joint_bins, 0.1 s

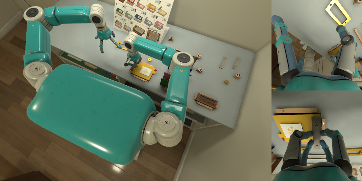R joints 79 14 -75 83 79 -88 43, 410 25 60, -2 -2 -100, 77 63 -3, 26, tips 0 -19 122, 20 0 122, 0 21 123, -20 0 123. L joints 78 59 -69 111 -88 89 62, 431 214 159, 0 0 -100, 100 -10 0, 124, tips 0 69 123, 93 0 111, 0 -69 123, -95 0 110. Torso joints 436. Base. Camera -13 -217 845, 29 19 -94, 39 -92 -6

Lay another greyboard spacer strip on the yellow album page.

128 128 128 128 128 128 128 23 128 128 128 128 128 128 128 128 128 128 128 128 128 128 128 128 128 128 128 250 128 128 128 128 128 128 128 128 128 128 128 128 128 128 128 128
